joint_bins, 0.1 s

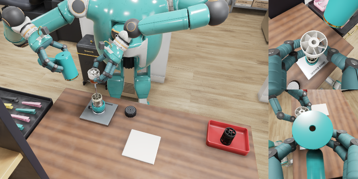R joints 33 66 15 119 106 -85 69, 417 -245 279, 31 70 -65, 91 -40 0, 49, tips 0 -34 145, 12 34 146, -12 31 146. L joints 112 44 -86 118 -117 43 -33, 426 -128 224, 35 -63 -69, -87 -49 1, 32, tips 0 25 145, 12 -26 146, -12 -21 146. Torso joints 467. Base. Camera 1079 7 763, -73 2 -69, 2 100 1

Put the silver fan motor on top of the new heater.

128 128 128 128 128 128 128 70 128 128 128 128 128 128 128 128 128 127 127 128 129 122 130 131 35 128 128 128 128 128 128 128 128 128 128 128 128 128
